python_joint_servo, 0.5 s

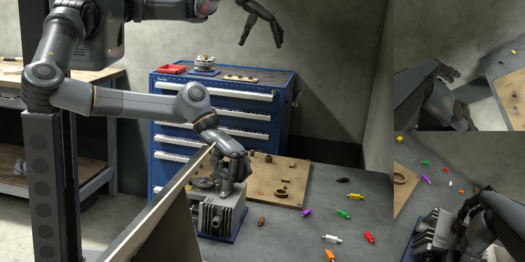R joints -2 64 -16 107 18 -63 63, 536 -480 82, 3 -14 -99, 87 -49 10, 0, tips 16 36 107, 25 56 109, 6 44 70, -13 41 62. L joints 81 39 -57 104 55 -95 74, 605 -12 363, 0 0 -100, -100 0 0, 96, tips 17 13 122, 29 -106 123, 6 -107 125, -18 -107 121. Torso joints 745. Base. Camera 523 -1417 522, -7 95 -32, 99 9 4
right.servo_j([-0.043, 1.118, -0.286, 1.875, 0.322, -1.096, 1.098])
right.gripper.move(0.000)
right.move_thumb(0.016, 0.036, 0.107)
right.move_index(0.025, 0.056, 0.109)
right.move_middle(0.006, 0.044, 0.070)
right.move_ring(-0.013, 0.041, 0.062)
left.servo_j([1.406, 0.682, -0.992, 1.808, 0.957, -1.659, 1.285])
left.gripper.move(0.096)
left.move_thumb(0.017, 0.013, 0.122)
left.move_index(0.029, -0.106, 0.123)
left.move_middle(0.006, -0.107, 0.125)
left.move_ring(-0.018, -0.107, 0.121)
torso.move(0.745)
base.move(0.000, 0.000, 0.000)

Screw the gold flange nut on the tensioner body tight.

right.servo_j([0.054, 1.037, -0.361, 1.840, 0.183, -1.330, 1.256])
right.move_thumb(0.015, 0.035, 0.107)
right.move_index(0.025, 0.057, 0.109)
left.servo_j([1.406, 0.682, -0.992, 1.806, 0.957, -1.657, 1.284])
